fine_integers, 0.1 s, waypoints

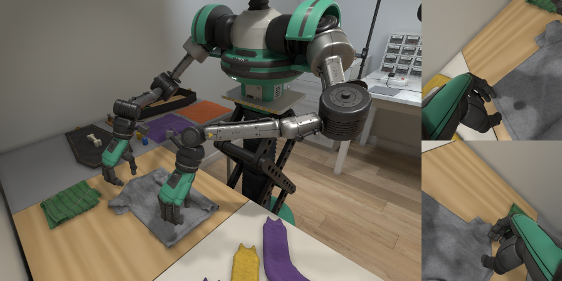R 543 -119 846, -21 -1 -98, 98 4 -21, 36, tips 15 21 124, 21 72 125, 4 72 125, -12 73 122, -27 75 110. L 508 116 838, -20 2 -98, -98 5 20, 29, tips 15 -25 124, 21 -69 126, 4 -69 125, -12 -69 121, -28 -72 109. Base. Camera 771 537 1330, -59 -63 -50, -71 70 -5
54325,-11879,84630,-20758,-21536,2320,3594,1479,2144,12440,2103,7235,12527,384,7241,12508,-1246,7288,12186,-2710,7469,10951,50798,11645,83771,20680,-21694,-2274,2927,1457,-2481,12411,2119,-6911,12565,419,-6906,12539,-1229,-6945,12149,-2767,-7171,10937,0,0,0

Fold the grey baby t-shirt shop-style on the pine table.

54607,-11877,84630,-20755,-21528,2327,3373,1479,2444,12440,2103,7135,12527,387,7247,12505,-1246,7088,12186,-2710,7269,10951,51080,11648,83771,20642,-21650,-2338,2939,1470,-2507,12414,2116,-6868,12563,422,-6861,12536,-1226,-6901,12145,-2759,-7097,10937,-3,35,3
